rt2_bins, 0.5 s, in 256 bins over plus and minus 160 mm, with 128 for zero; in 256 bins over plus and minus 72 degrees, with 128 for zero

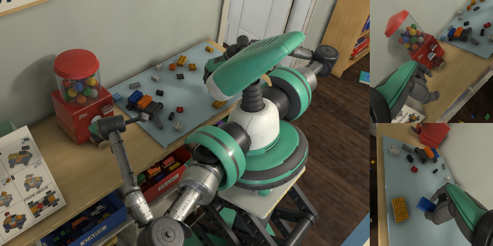R 414 -250 69, -1 -1 -100, 75 66 -1, 14, tips 15 26 124, 15 67 125, 7 44 68, -9 40 60, -21 40 54. L 393 335 179, 0 -1 -100, -92 38 0, 29, tips 15 -17 124, 15 -77 126, 6 -44 74, -10 -40 66, -22 -39 59. Base. Camera -280 829 1140, 42 -55 -72, -75 -66 6

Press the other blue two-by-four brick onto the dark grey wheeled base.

0 163 223 134 128 128 102 255 128 128 128 128 128 128 128 128 125 128 128 126 128 129 126 128 128 128 128 128 128 179 128 128 128 128 128 128 128 128 128 128 128 128 128 128 128 128 128 128
